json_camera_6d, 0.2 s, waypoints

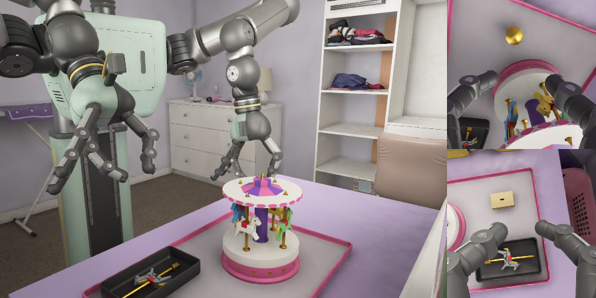R -128 25 459, 48 85 -24, -68 18 -71, 26, tips 0 -23 145, 23 100 131, 0 21 147, -23 99 132. L 77 61 748, 14 98 15, 91 -7 -41, 44, tips 0 32 144, 23 -98 133, 0 -30 147, -23 -98 133. Camera 373, 0 -97 -23
{"right": {"position": [-0.128, 0.025, 0.459], "rotation": [0.561, -0.501, -0.659, -0.678, 0.180, -0.713], "gripper": 0.026, "thumb": [0.000, -0.023, 0.145], "index": [0.023, 0.100, 0.131], "middle": [0.000, 0.021, 0.147], "ring": [-0.023, 0.099, 0.132]}, "left": {"position": [0.077, 0.061, 0.748], "rotation": [0.392, -0.191, 0.900, 0.909, -0.072, -0.411], "gripper": 0.044, "thumb": [0.000, 0.032, 0.144], "index": [0.023, -0.098, 0.133], "middle": [0.000, -0.030, 0.147], "ring": [-0.023, -0.098, 0.133]}}

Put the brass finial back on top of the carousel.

{"right": {"position": [-0.128, 0.026, 0.459], "rotation": [0.558, -0.498, -0.664, -0.680, 0.184, -0.709], "gripper": 0.026, "thumb": [0.000, -0.022, 0.145], "index": [0.023, 0.103, 0.129], "middle": [0.000, 0.020, 0.147], "ring": [-0.023, 0.103, 0.129]}, "left": {"position": [0.085, 0.127, 0.776], "rotation": [-0.212, -0.212, 0.954, 0.977, -0.058, 0.204], "gripper": 0.044, "thumb": [0.000, 0.032, 0.144], "index": [0.023, -0.102, 0.129], "middle": [0.000, -0.029, 0.147], "ring": [-0.023, -0.103, 0.129]}}
